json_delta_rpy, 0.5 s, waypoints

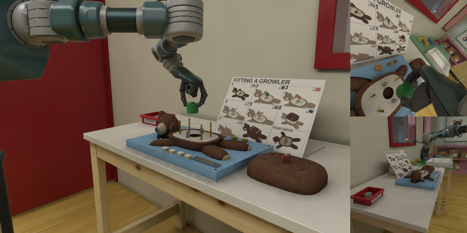R 480 -358 156, -1 0 -100, 16 -99 0, 37, tips 15 20 124, 24 71 125, 6 72 125, -10 42 56, -22 42 51. Base. Camera -390 -808 308, 84 51 -20, 51 -86 -2

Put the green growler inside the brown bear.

{"arm": {"position": {"x": 16.5, "y": -1.6, "z": -52.1}, "rotation": {"roll": -0.5, "pitch": -0.2, "yaw": -22.8}, "grip": 0.23, "thumb": {"thumb_x": 1.0, "thumb_y": 14.2, "thumb_z": -2.5}, "index": {"index_x": -1.1, "index_y": -8.6, "index_z": -1.9}, "middle": {"middle_x": -0.1, "middle_y": -6.7, "middle_z": -1.9}, "ring": {"ring_x": -0.2, "ring_y": 0.2, "ring_z": -0.2}, "little": {"little_x": 0.4, "little_y": 0.0, "little_z": -0.1}}, "base": {"forward": 0.2, "left": 0.1, "turn_left": 0.0}}
